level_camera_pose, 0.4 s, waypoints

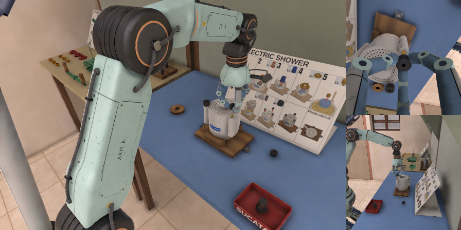R 152 455 627, 0 100 0, -86 0 -51, 19, tips 0 -17 145, 16 9 145, -16 9 145. Camera 658, -6 60 80, 99 11 0
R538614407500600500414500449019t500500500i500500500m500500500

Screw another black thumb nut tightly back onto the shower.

R537618407499600500415499447004t500517491i478488487m523488487
